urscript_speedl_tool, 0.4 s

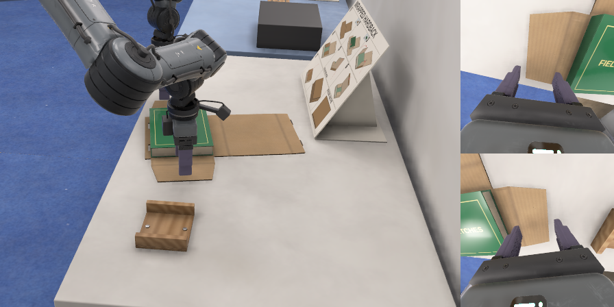R -82 683 1109, -1 100 7, 18 7 -98, 67. L -162 683 1482, 0 100 -7, 8 -7 -99, 66. Base. Camera 1577, 2 51 86, 100 -4 0

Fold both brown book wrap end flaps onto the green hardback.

speedl(in_tool([-0.001, 0.000, 0.023, 0.00, 0.00, 0.00]), a=5) # right
rq_move(74) # right
speedl(in_tool([-0.001, 0.002, 0.023, 0.00, 0.00, 0.00]), a=5) # left
rq_move(76) # left
set_base([0.000, 0.000, 0.000])
